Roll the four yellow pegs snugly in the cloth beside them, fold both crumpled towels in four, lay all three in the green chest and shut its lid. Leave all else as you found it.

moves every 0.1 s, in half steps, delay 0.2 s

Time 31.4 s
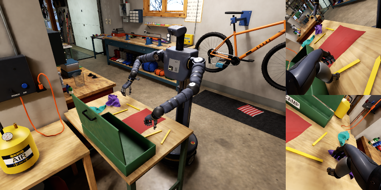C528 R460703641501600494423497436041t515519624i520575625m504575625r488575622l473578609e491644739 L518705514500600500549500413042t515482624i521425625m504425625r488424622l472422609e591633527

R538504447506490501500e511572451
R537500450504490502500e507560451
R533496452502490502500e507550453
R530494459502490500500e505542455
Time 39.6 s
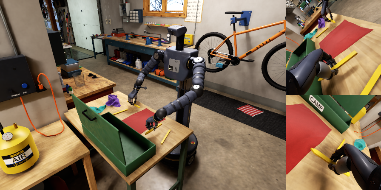C528 R476714617500600500432500426009t516533624i520557626m504558625r488557622l472554609e500675715 L520710517500600500567500426009t515467624i521443626m504443625r487445622l472447609e604635524

R520488462 L523486508502470500500
R522492461500502500500 L523488508500470500500
R522492459500502500500 L525490507500468500500
R523492457500502500500 L525492507500468500500
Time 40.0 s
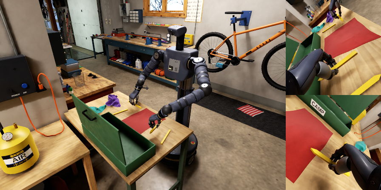C528 R480712610500600500431500427009t515533624i520557626m504558625r488557622l472554609e501679706 L525707518500600500582500443009t515467624i521443626m504443625r487445622l472447609e615632521

R525494457500502500500 L525494509500470500500
R523496457500502500500 L523494510500470500500e536474496
R523496457500502500500 L523496510502470500500e532470497
R524498459500502500500 L521496510502468500500e530476499
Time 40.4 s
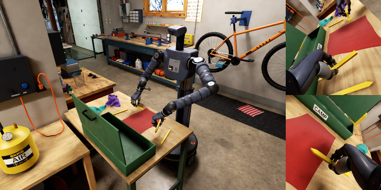C528 R485711600500600500430500428009t515533624i520557626m504558625r488557622l472554609e503683695 L530706520500600500593500464009t515467624i521443626m504443625r487445622l472447609e625627520

R522498463 L521500512500468500500e526480499
R520500466500502500500t499515495 L521500512500470500500
R520500466 L521500512500470500500
R520502466 L521500512500468500500
